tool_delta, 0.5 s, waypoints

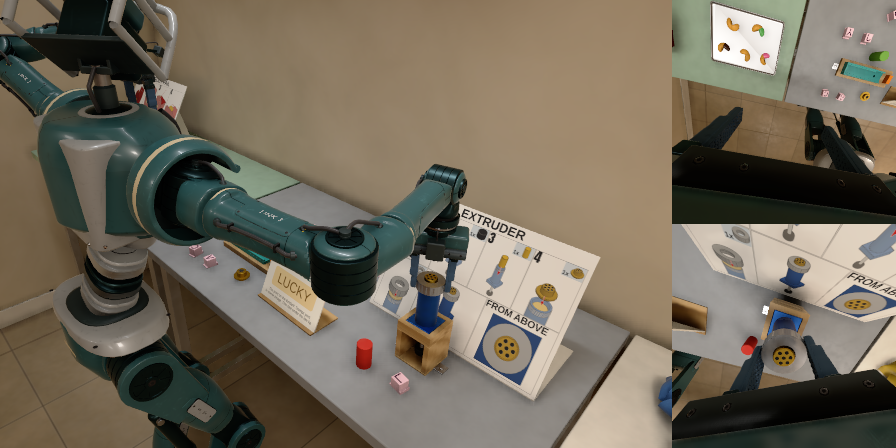R 191 552 758, -1 100 0, 97 0 -24, 54. L -517 365 1284, 0 100 0, 71 0 -71, 110. Base. Camera 1546, 1 49 87, 100 -1 0

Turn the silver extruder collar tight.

R500500500500501426511 L500500500
